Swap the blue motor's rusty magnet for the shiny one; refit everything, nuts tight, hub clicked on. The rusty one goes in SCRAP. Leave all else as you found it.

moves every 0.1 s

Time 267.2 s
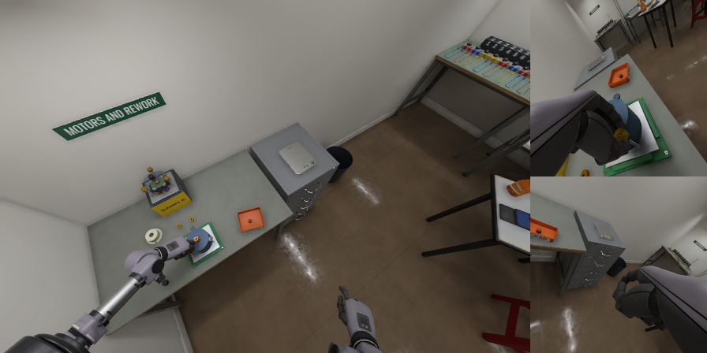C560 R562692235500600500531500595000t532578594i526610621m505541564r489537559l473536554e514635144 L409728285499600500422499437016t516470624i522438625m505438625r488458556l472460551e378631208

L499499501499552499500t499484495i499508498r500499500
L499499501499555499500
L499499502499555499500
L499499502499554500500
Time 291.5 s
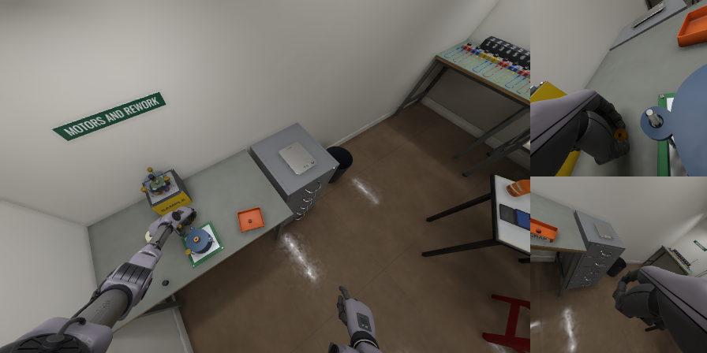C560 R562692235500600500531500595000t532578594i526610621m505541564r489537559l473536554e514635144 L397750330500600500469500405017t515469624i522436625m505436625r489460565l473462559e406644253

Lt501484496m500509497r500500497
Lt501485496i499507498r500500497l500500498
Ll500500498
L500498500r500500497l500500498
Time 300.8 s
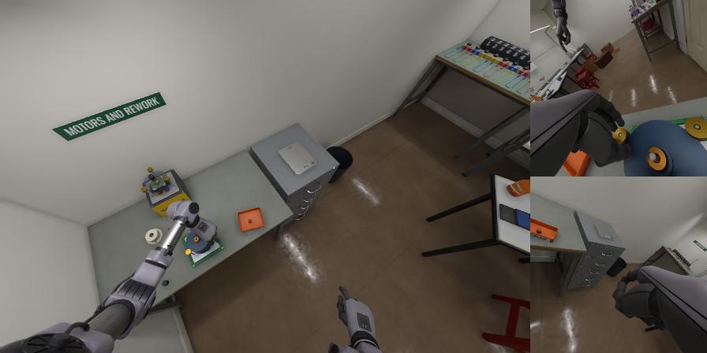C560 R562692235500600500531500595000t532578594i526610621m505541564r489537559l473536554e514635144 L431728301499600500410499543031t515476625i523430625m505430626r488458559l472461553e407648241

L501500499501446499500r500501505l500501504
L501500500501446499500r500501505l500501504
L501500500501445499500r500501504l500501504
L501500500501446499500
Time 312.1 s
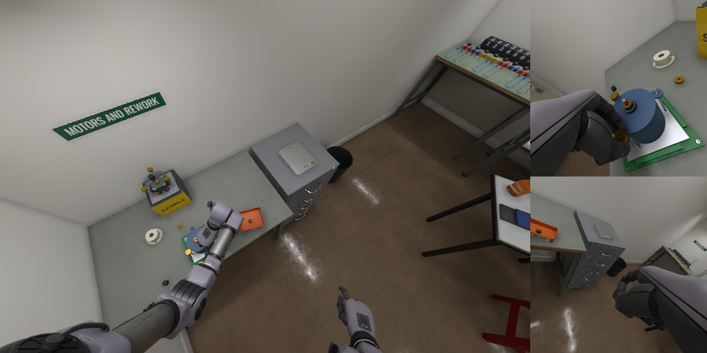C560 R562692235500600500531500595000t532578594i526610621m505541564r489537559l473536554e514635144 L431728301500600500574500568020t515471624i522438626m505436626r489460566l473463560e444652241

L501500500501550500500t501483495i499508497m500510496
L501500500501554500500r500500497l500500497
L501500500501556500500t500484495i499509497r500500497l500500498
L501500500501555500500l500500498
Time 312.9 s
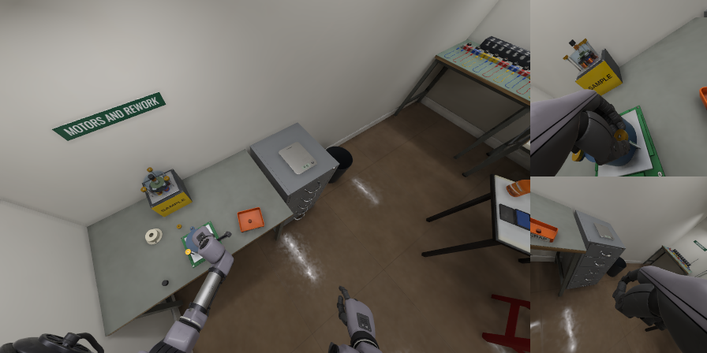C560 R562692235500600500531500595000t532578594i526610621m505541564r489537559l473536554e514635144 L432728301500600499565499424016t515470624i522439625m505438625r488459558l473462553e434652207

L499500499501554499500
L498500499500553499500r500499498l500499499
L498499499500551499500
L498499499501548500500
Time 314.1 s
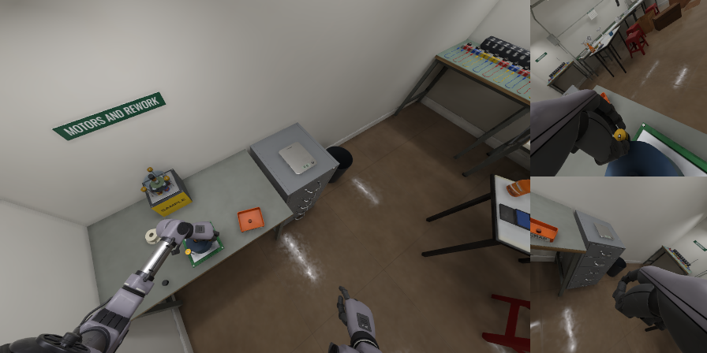C560 R562692234500600500531500595000t532578594i526610621m505541564r489537559l473536554e513635144 L432728300499600501400499495016t515469624i522439625m505437625r488457556l472460551e399646229

L498499502499556499500
L499499503499557500500
L499499503499556501500
L500499503499555501500
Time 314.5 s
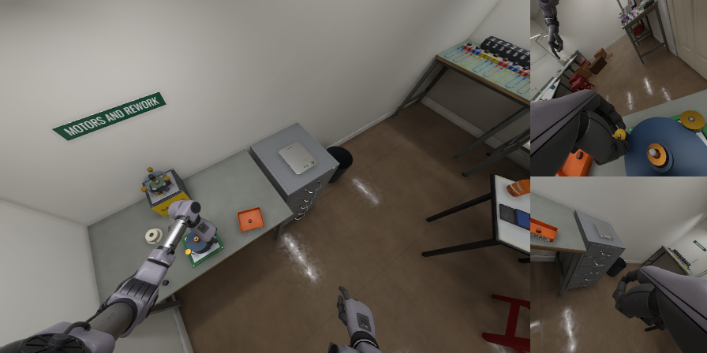C560 R562692234500600500531500595000t532578594i526610621m505541564r489537559l473536554e513635144 L431728300500600501426499567016t515469624i522438625m505437625r488457556l472460551e413649246

L500499503499555501500
L501499503499552501500
L501499502499541501500
L501498502499527501500
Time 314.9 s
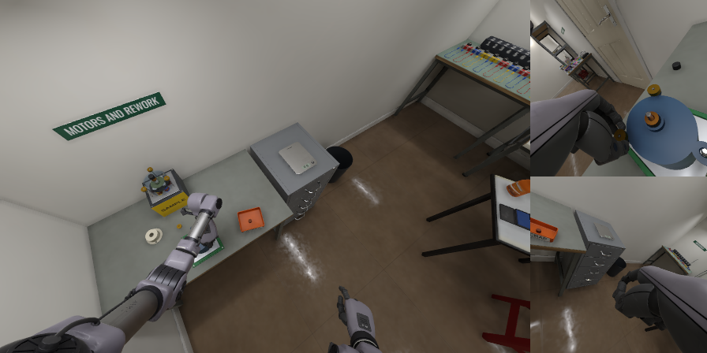C560 R562692235500600500531500595000t532578594i526610621m505541564r489537559l473536554e513635144 L431728301500600500487500599016t514469624i522439625m505437625r488457556l472460551e429650253

L501499501499513501500
L501499501
L501499501500500500500
Lt500486496i500507498
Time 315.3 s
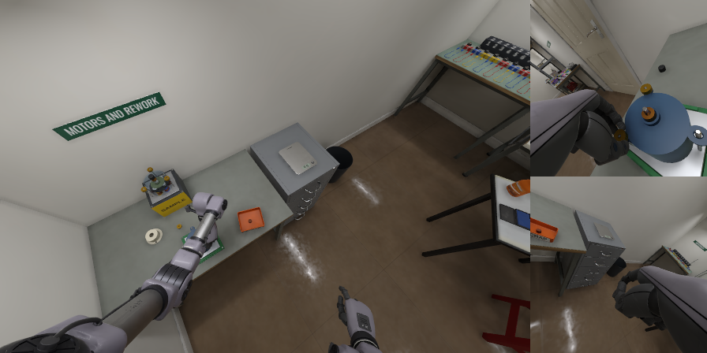C560 R562692235500600500531500595000t532578594i526610621m505541564r489537559l473536554e514635144 L431728301500600500498500600016t514469624i522439625m505437625r488457556l472460551e432650253

Lt500488496m500508497
L501499501500498500500t500493498i500504499m500504499
L501499501500494500500t500499500i500501500m500501500
L501499501500486500500t500501500i500499500m500499500
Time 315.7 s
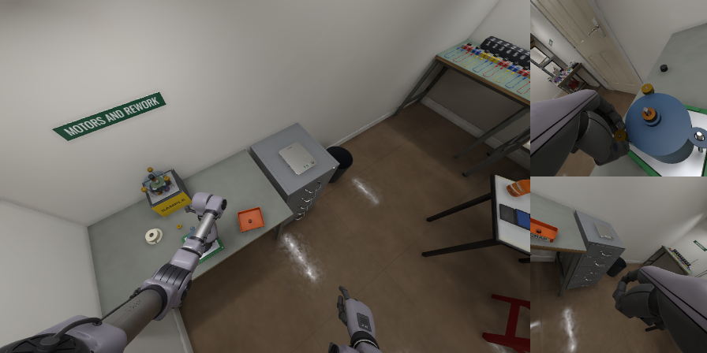C560 R562692235500600500531500595000t532578594i526610621m505541564r489537559l473536554e514635144 L431728301500600500494500600018t514470624i522438625m505436626r488457556l472460551e431650253

L501500500500475500500
L500500500501464500500i500499500
L499500499501455500500t500501500m500499500
L500500499500448499500t500504500i500497500m500495500
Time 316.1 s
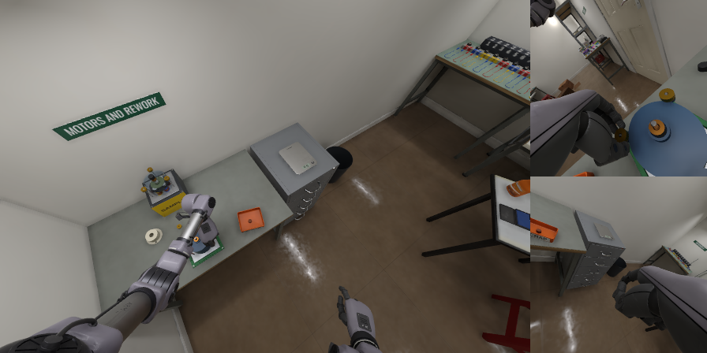C560 R562692235500600500531500595000t532578594i526610621m505541564r489537559l473536554e514635144 L431728301499600501449499586021t514471624i522435626m505435626r488457556l472460551e421649250

L500500500500445499500t500506500i501494499m500494499r500502504l500501504
L500500499500444499500t501504500m500496499r500503506l501502505
L500500498500446499500i500497500m500499500r500503507l501502506
L500500499501446499500r500501506l500501504
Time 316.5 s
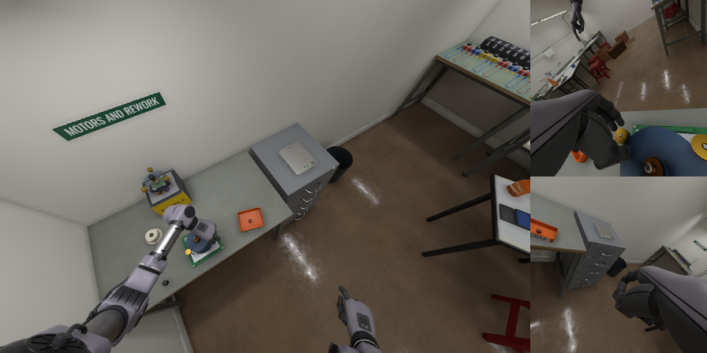C560 R562692235500600500531500595000t532578594i526610621m505541564r489537559l473536554e514635144 L432728300499600499403499526032t515476624i523430625m505429625r489460562l473462556e404648237

L500500499501444499500l500500503
L501500499501445499500i500501500
L500501499501445500500r500500501l500500501
L500501500501445500500
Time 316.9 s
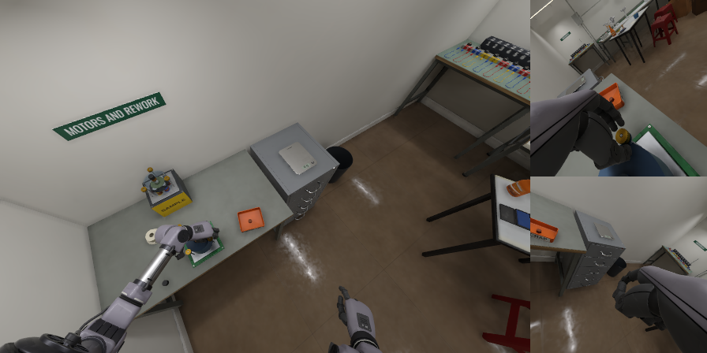C560 R562692235500600500531500595000t532578594i526610621m505541564r489537559l473536554e514635144 L432728300500600499413499450031t515476624i523430625m505430626r489460565l473462559e398646219

L501500500501446500500
L501500500502448501500
L501500500502450501500
L501500500501451501500
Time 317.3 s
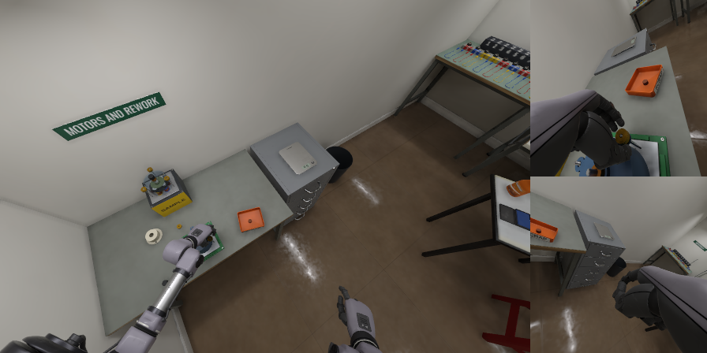C560 R562692234500600500531500595000t532578594i526610621m505541564r489537559l473536554e513635144 L432728300501600499470500405031t515476624i523430625m505430626r489460566l473462559e412648204

L501500501500451501500
L501500501500452502500
L500501501501450502500
L500501501501447502500
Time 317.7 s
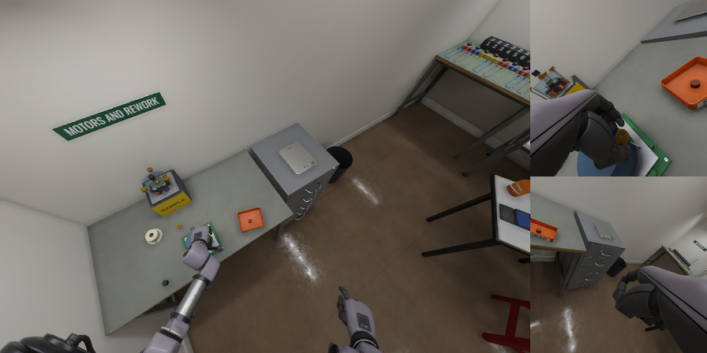C560 R562692235500600500531500595000t532578594i526610621m505541564r489537559l473536554e513635144 L432728301501600499538499408031t515476624i523430625m505430626r489460566l473462559e428651203

L500500501500445502500
L500499501500445501500
L500499501500445501500
L499500500499445501500
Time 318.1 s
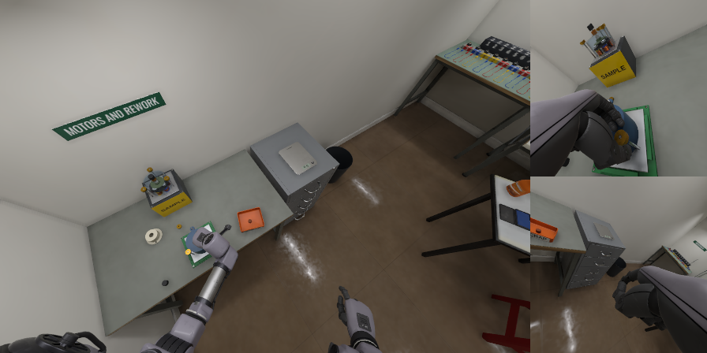C560 R562692234500600500531500595000t532578594i526610621m505541564r489537559l473536554e513635144 L432728301502600501592499461031t515476624i523430625m505430626r489460566l473462559e440653214

L500500500498444501500
L499499500498445501500
L499499500498444501500
L499499500498445501500
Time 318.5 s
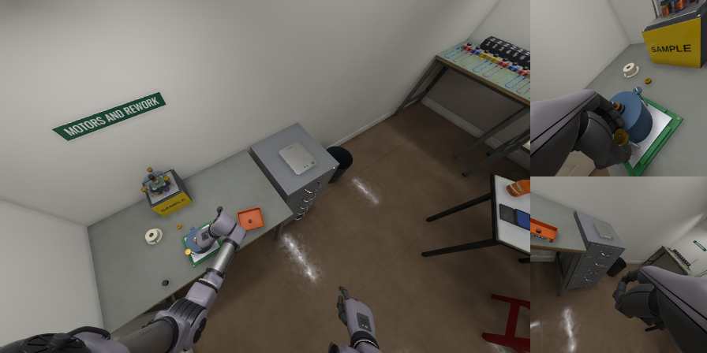C560 R562692235500600500531500595000t532578594i526610621m505541564r489537559l473536554e513635144 L432728301501600501592499539031t515476624i523430625m505430626r489460566l473462559e445653234

L499499500498453501500
L499499499498464500500
L499499499499478500500
L500499499499491500500
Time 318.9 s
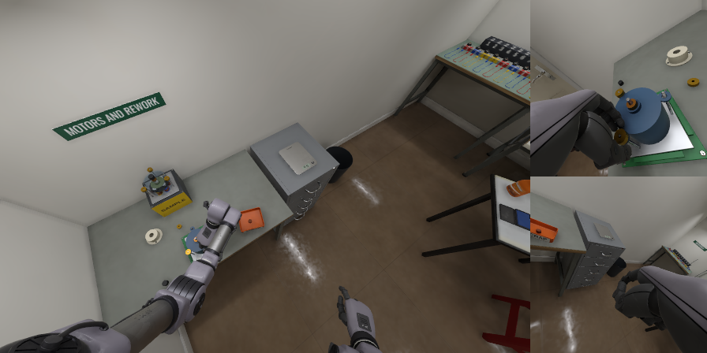C560 R562692235500600500531500595000t532578594i526610621m505541564r489537559l473536554e514635144 L431728301500600501560499580031t515476624i523430625m505430626r489460566l473462559e442652246

L500500499499498500500
L500500500
Li500501500m500501500
Lt500497500i500504500m500505500
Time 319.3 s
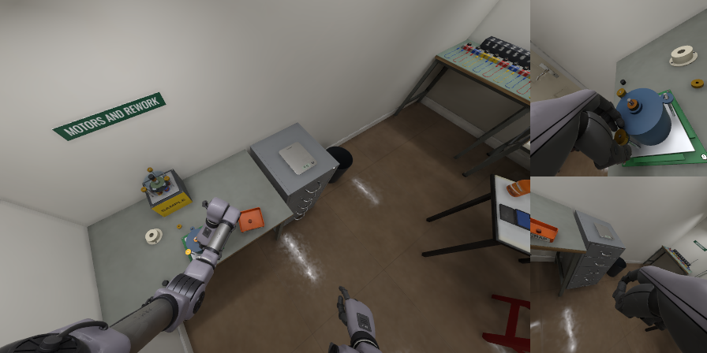C560 R562692235500600500531500595000t532578594i526610621m505541564r489537559l473536554e514635144 L431728301500600500558500581031t515476624i522431625m505430626r489460566l473462559e442651247

Lt500496500i500505500m500505500
L500500500500501500500t500496500i500505500m500506500
L500500500500502500500t500497500i500505500m500506500
L500500500500505500500t500497501i500505500m500501500
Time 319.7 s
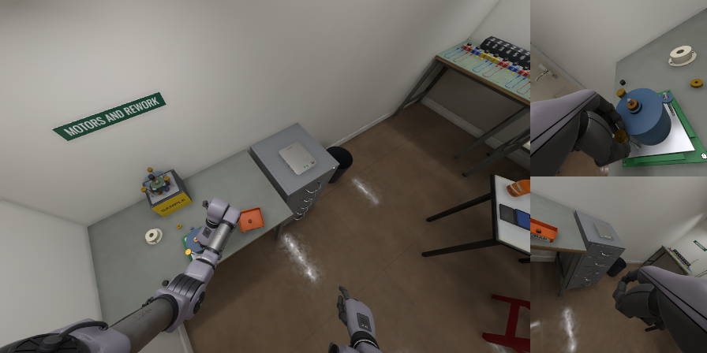C560 R562692235500600500531500595000t532578594i526610621m505541564r489537559l473536554e514635144 L431728301500600500560500580021t515472624i522437625m505436626r489460566l473462559e442651246

L501500500500509500500t500497500i499505500
L501500500500518500500t500499500i500501500m500503499
L501501500500529500500t500493498i500504498m500507498r500500499l500500499
L501501500500540500500t501487496i499508497m500509497r500500497l500500497
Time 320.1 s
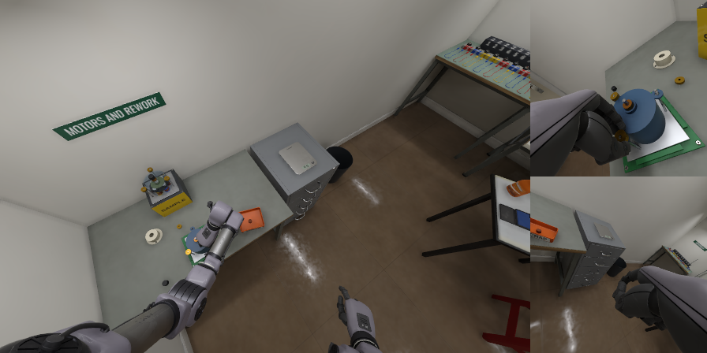C560 R562692235500600500531500595000t532578594i526610621m505541564r489537559l473536554e514635144 L431728301500600500577500563018t516471625i522438626m505437626r489460566l473462559e444652242

L501500500501548500500t501484495i499509497m500509496
L501500500501553500500t500485495m500509496r500500497l500500498
L501500499500555500500t500484495i499509497m500510496r500500497l500500498
L501500499500556500500l500500498
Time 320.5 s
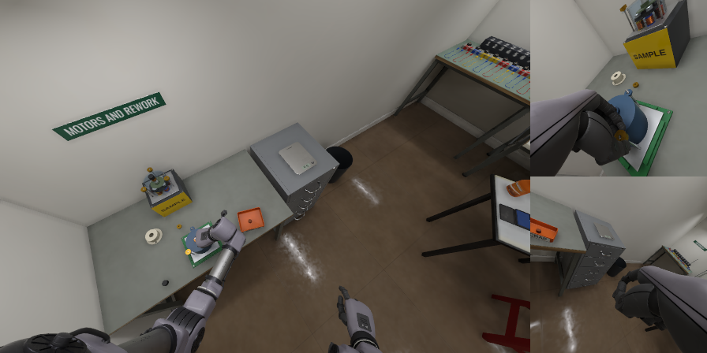C560 R562692235500600500531500595000t532578594i526610621m505541564r489537559l473536554e513635144 L432728301500600499600500496016t516470624i522439625m505438625r489460562l473462556e444654224

L501500499501554500500r500500497l500500498
L500500498501555500500
L500500498501555500500t499484495r500499497l500499498
L500500498501554500500
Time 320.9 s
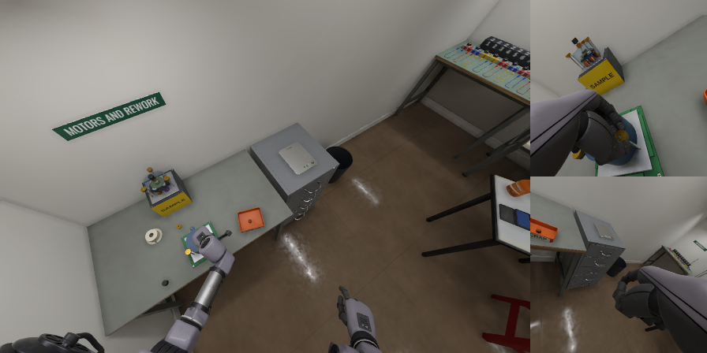C560 R562692235500600500531500595000t532578594i526610621m505541564r489537559l473536554e514635144 L432728301500600499568500427016t516470624i522439625m505438625r489460558l473462554e435652208

L499500498500554499500
L498500498500553499500r500499499l500499498
L498500499501550499500
L497500499501548500500
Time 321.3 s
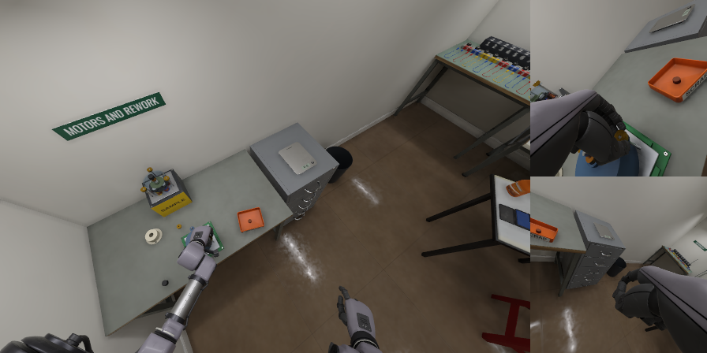C560 R562692235500600500531500595000t532578594i526610621m505541564r489537559l473536554e514635144 L432728301500600500500500400016t516470624i522440625m505438625r488458557l472461551e421650202

L497500499500547500500r500499499l500499500
L497500500500548500500
L497500500499551499500
L497499501499554499500
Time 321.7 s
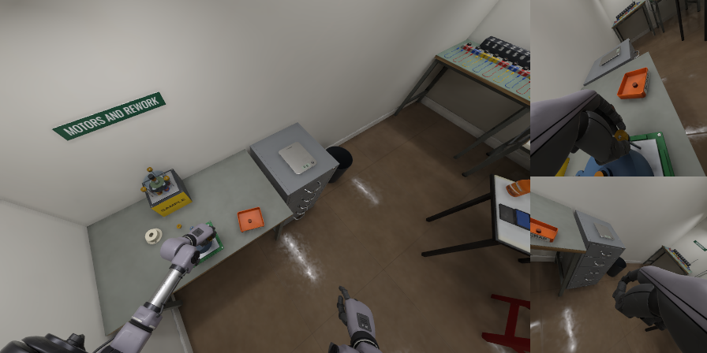C560 R562692234500600500531500595000t532578594i526610621m505541564r489537559l473536554e514635144 L432728300499600500437499422016t516470624i522440625m505438625r488457556l472460551e404647210

L497499501499555499500
L497499501499555499500
L497499502499556499500
L498499502499556499500
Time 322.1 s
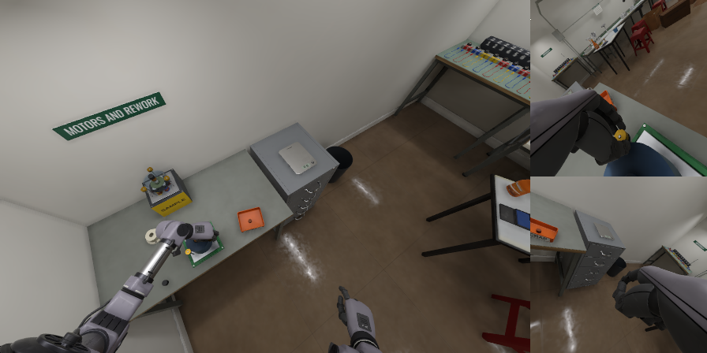C560 R562692234500600500531500595000t532578594i526610621m505541564r489537559l473536554e513635144 L432728300499600500401499489016t517470624i522439625m505438625r488457556l472460551e398646228

L498499503500555500500
L498499503499553500500
L499499503499543500500t496484495m500509497
L499499502499531500500
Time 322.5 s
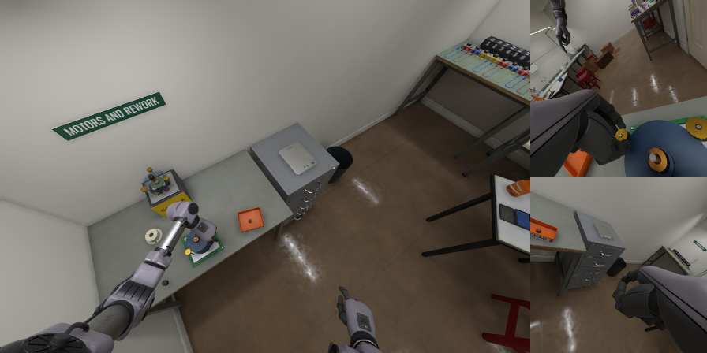C560 R562692235500600500531500595000t532578594i526610621m505541564r489537559l473536554e513635144 L432728301500600501418500557016t516470624i522437625m505440625r488457556l472460551e410649244

L499499500499517500500
hold
hold
Lt497485495i499511497m500507497
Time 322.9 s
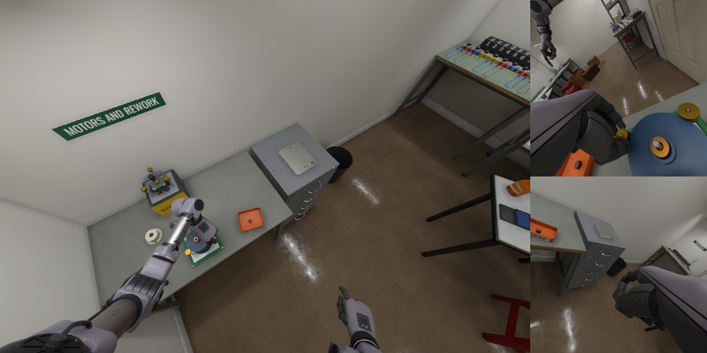C560 R562692235500600500531500595000t532578594i526610621m505541564r489537559l473536554e513635144 L432728301501600500427500568016t516470624i522437626m505440626r488457556l472460551e413649247

Lt499493498i500505499m500503499
Lt501500500i500500499m500501500
Lt500501500i500499500m500499500
hold
Lt499501500m500499500
Lt499501500i500499500m500499500
Lt500506500i501495499m500494499r500500501l500500501
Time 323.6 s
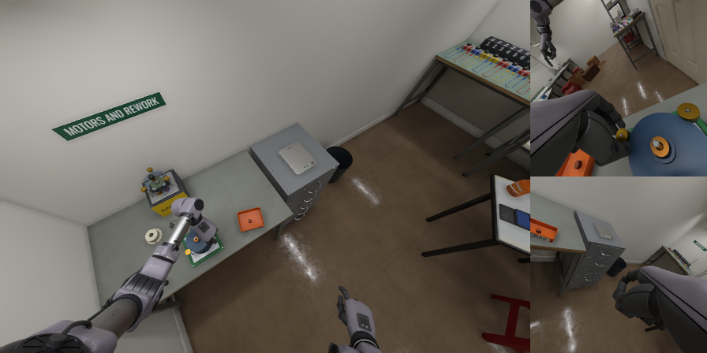C560 R562692235500600500531500595000t532578594i526610621m505541564r489537559l473536554e514635144 L431728301500600500427500568022t516472624i522434626m505436626r488457556l472460551e413649247

Lt499507500i501493499m500490499r500501505l500501504
Lt499505500i500495500m500491499r500503506l500501504
Lt499501500i500498500m500497500r500502507l500501504
Lr500501505l500501504
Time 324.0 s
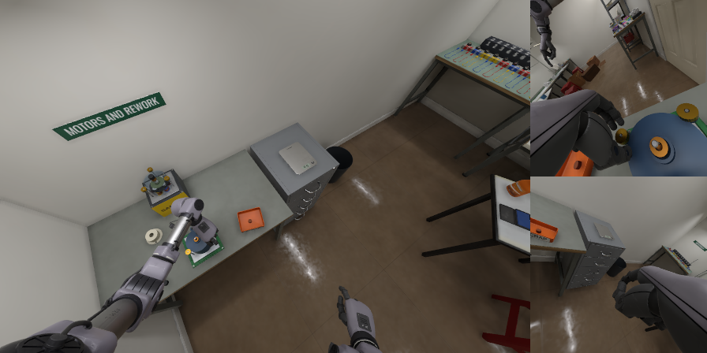C560 R562692235500600500531500595000t532578594i526610621m505541564r489537559l473536554e514635144 L431728300500600500427500568034t515478624i523429625m505428625r489460563l473461556e413649247

L500499500i500501500r500500504l500501503
L500495500m500501500l500501503
L500489500500499500500
L494486502500491500500
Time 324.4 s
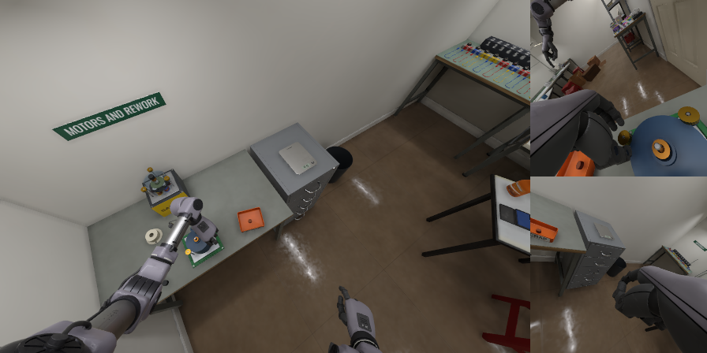C560 R562692235500600500531500595000t532578594i526610621m505541564r489537559l473536554e514635144 L431725300500600500426500567033t515477624i523429625m505429625r489460566l473462560e412649246

L485485506500478500500
L472489511500466500500
L461493516500457500500
L453497518500452500500
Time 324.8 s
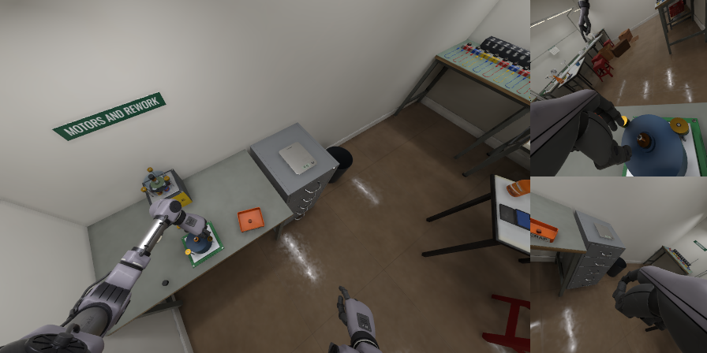C560 R562692235500600500531500595000t532578594i526610621m505541564r489537559l473536554e514635144 L419721305499600500403500524033t515477624i523429625m505429625r489460566l473462560e395643241

L449498520500450500500
L447499521501449500500
L447500522501449500500
L451504519501450500500
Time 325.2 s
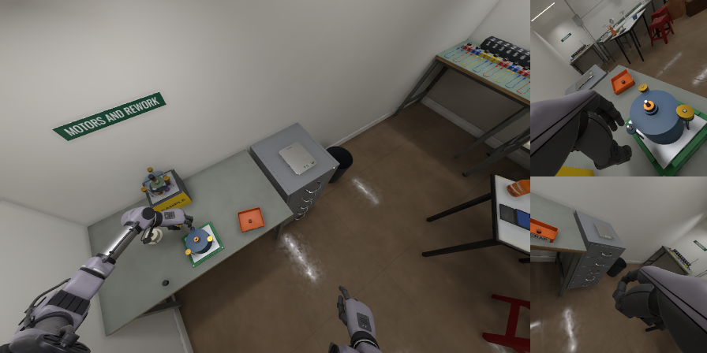C560 R562692235500600500531500595000t532578594i526610621m505541564r489537559l473536554e514635144 L398721314500600499411499454033t515477624i523429625m505429625r489460566l473462560e378632237

L455510518501450500500
L462518515501449500500
L471526511501449501500
L481531507502453501500
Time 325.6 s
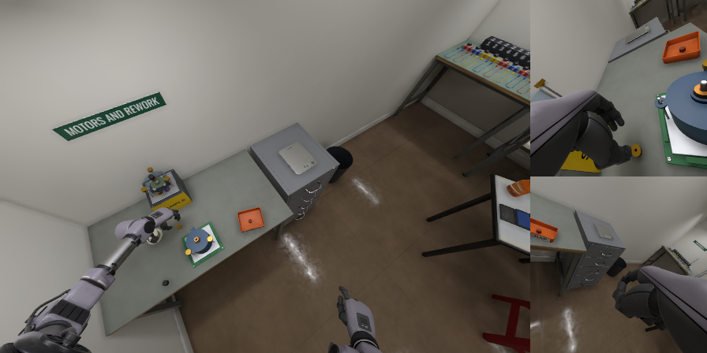C560 R562692234500600500531500595000t532578594i526610621m505541564r489537559l473536554e514635144 L384729319501600498463499407033t515477624i523429625m505429625r489460566l473462560e379634232

L490533505502460501500
L495529503501469501500
L499522501501479501500
L500513500501489501500
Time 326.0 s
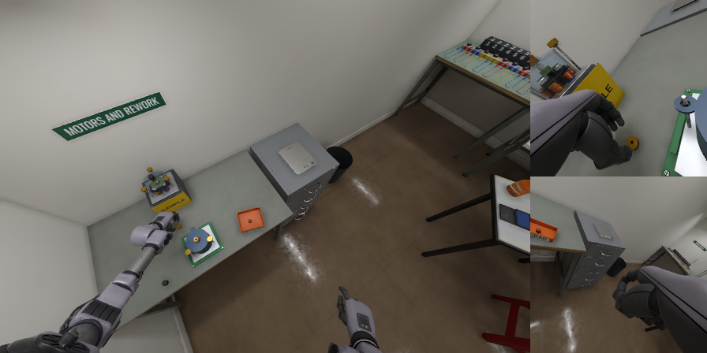C560 R562692235500600500531500595000t532578594i526610621m505541564r489537559l473536554e513635144 L382739320501600500501500400033t515477624i523429625m505429625r489460566l473462560e393643231

hold
L500501501500499501500
hold
hold
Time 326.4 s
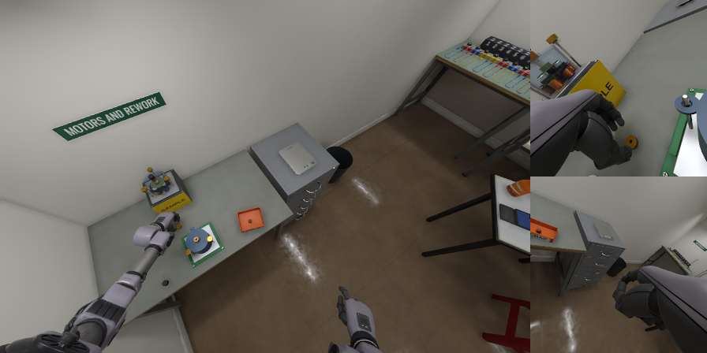C560 R562692235500600500531500595000t532578594i526610621m505541564r489537559l473536554e514635144 L382739320500600500503500400033t515477624i523429625m505429625r489460566l473462560e395644232

L500502500
L499507501
L499513503
L500519502
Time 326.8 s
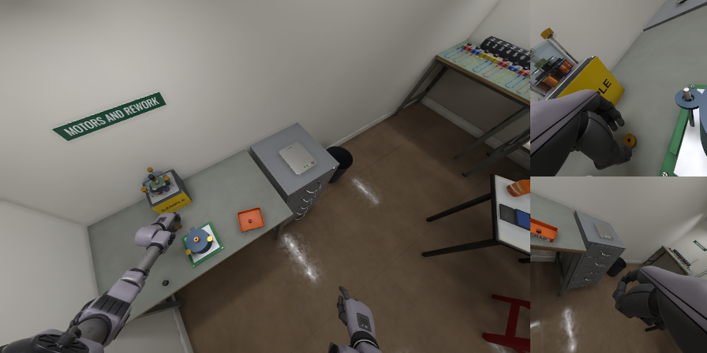C560 R562692235500600500531500595000t532578594i526610621m505541564r489537559l473536554e514635144 L382743321500600500503500400033t515477624i523429625m505429625r489460566l473462560e397645234

L500522501
L500518500
L499512501
L500506500
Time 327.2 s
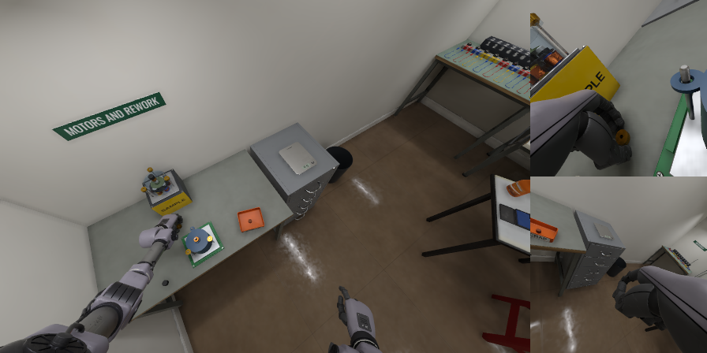C560 R562692235500600500531500595000t532578594i526610621m505541564r489537559l473536554e513635144 L382750321500600500503500400033t515477624i523429625m505429625r489460566l473462560e402646241

hold
hold
hold
Lt500499500i500502500m500502500
Lt500495500i500505500m500505500
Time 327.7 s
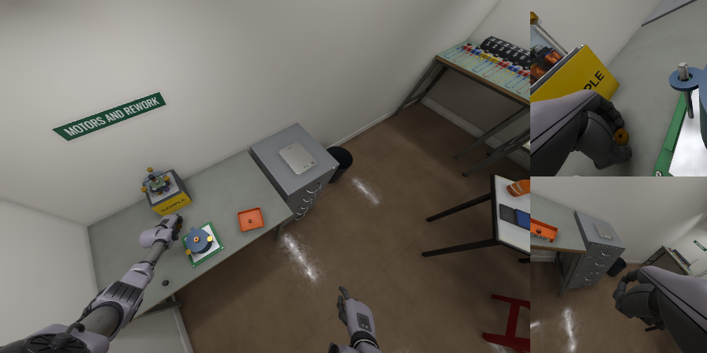C560 R562692235500600500531500595000t532578594i526610621m505541564r489537559l473536554e514635144 L382750321500600500503500400032t515477624i523430625m505430625r489460566l473462560e402646242

Li500505500
Lt500496500i499505500m500505500
Lt500496500i499505500m500505500
Lt500496500i499505500m500505500
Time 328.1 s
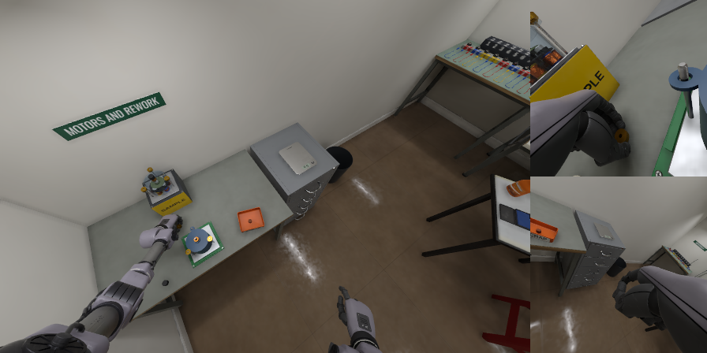C560 R562692235500600500531500595000t532578594i526610621m505541564r489537559l473536554e514635144 L382750321500600500503500400021t515472624i522436626m505436625r489460566l473462560e402646242

Lt500501500m500505500
Lt500496499i500503499m500502499
Lt501487497i500506498m500504498r500500498l500500498
Lt502478493i499508497m500507496r500500497
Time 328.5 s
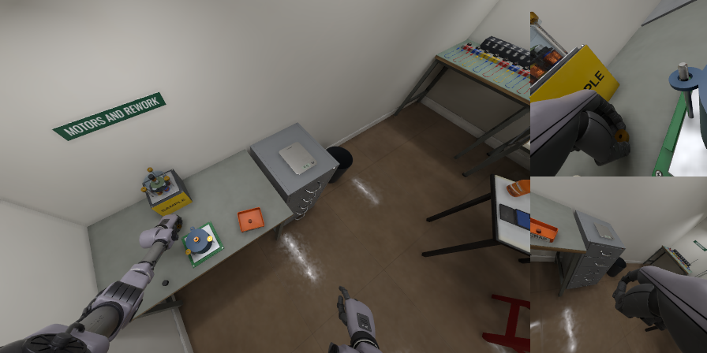C560 R562692235500600500531500595000t532578594i526610621m505541564r489537559l473536554e514635144 L382750321500600500503500400018t515472624i522438625m505438625r489460566l473462559e402646242

Lt503478493i499510497m500508496r500500497l500500497
Lt503478493i499512496m500510496r500500497
Lt502480493r500500497l500500498
Lr500500497l500500498
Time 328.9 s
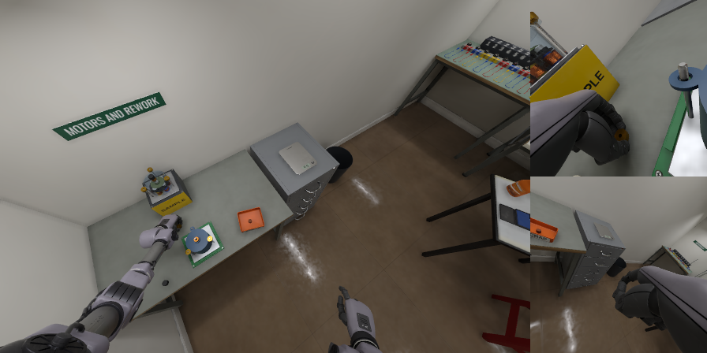C560 R562692235500600500531500595000t532578594i526610621m505541564r489537559l473536554e514635144 L382750321500600500503500400016t515469624i522438626m505438625r489460561l473462556e402646242

L499499501r500500497l500500498
L499493501500497500500
L499487500500494500500r500499498l500499498
L500485498500488500500
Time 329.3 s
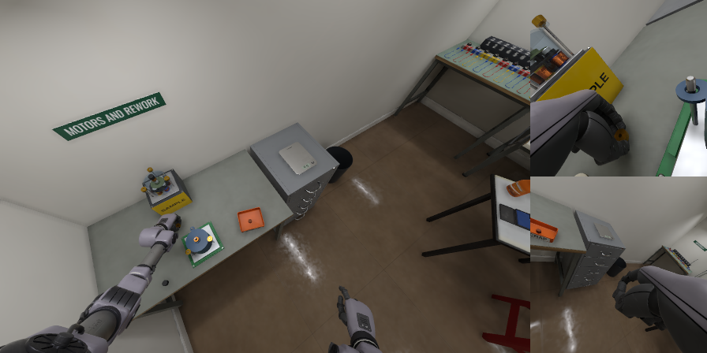C560 R562692235500600500531500595000t532578594i526610621m505541564r489537559l473536554e514635144 L381747321500600499509499400016t515469624i522438626m505438625r488459558l473461553e401646239

L501485499500483500500
L502485501501480500500r500499498l500499498
L500485501501479500500
L500479500500469500500
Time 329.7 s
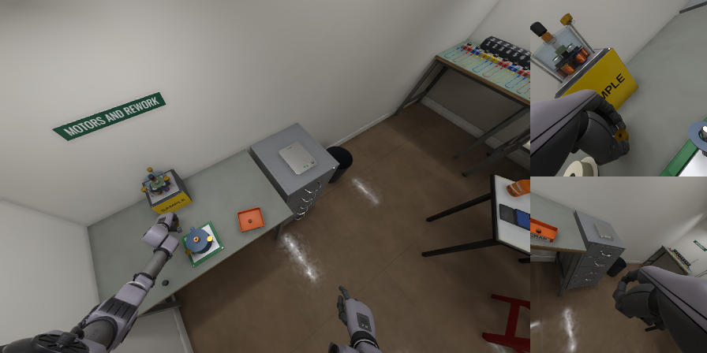C560 R562692235500600500531500595000t532578594i526610621m505541564r489537559l473536554e514635144 L382740321500600500537500407016t515469624i522438626m505438625r488458556l472460551e401647232

L501471500500457500500
L504468500501450501500
L507470499501448501500
L511473498500447500500
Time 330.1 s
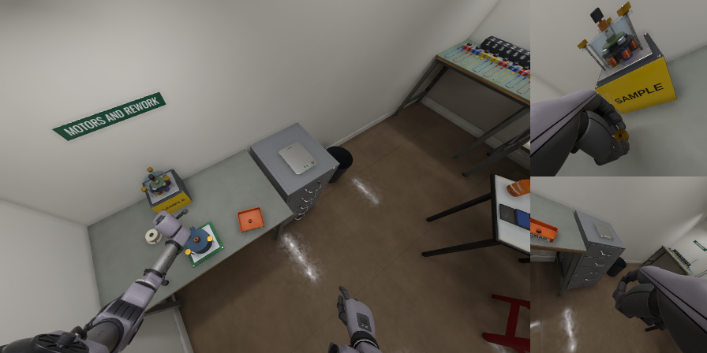C560 R562692235500600500531500595000t532578594i526610621m505541564r489537559l473536554e513635144 L383728321500600501588501453016t515469624i522438626m505438625r488458556l472460551e404648231

L515477497499448499500
L520482495499448499500
L524487493499447500500
L528491492499447500500
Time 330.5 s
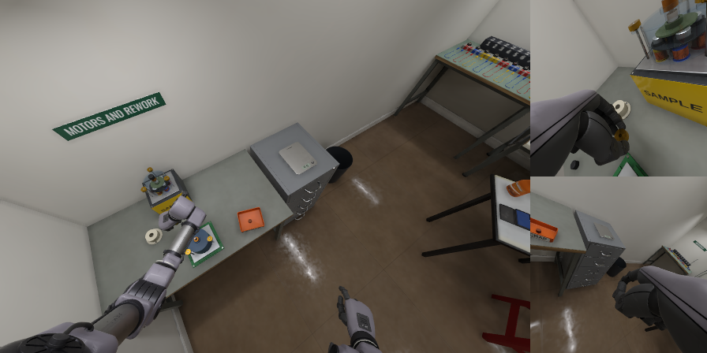C560 R562692235500600500531500595000t532578594i526610621m505541564r489537559l473536554e513635144 L391721318500600501597500525016t515469624i522438626m505438625r488458556l472460551e415650243

L531494492499448499500
L532497492498450499500
L531500492498455499500
L525500493499465499500
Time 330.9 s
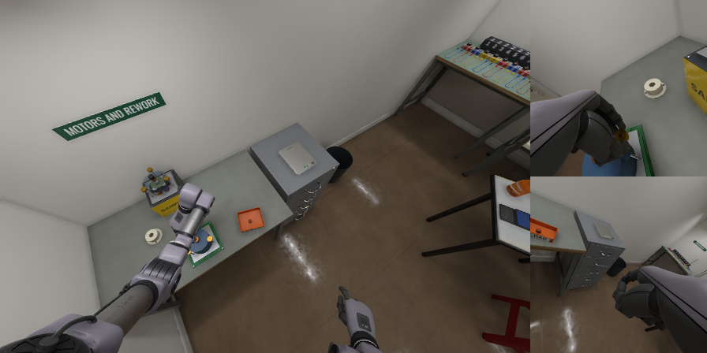C560 R562692235500600500531500595000t532578594i526610621m505541564r489537559l473536554e513635144 L404719315499600501560500580016t515469624i522438626m505438625r488458556l472460551e424648257

L518500495499475499500
L510501497499487499500
L504500500499495499500
hold
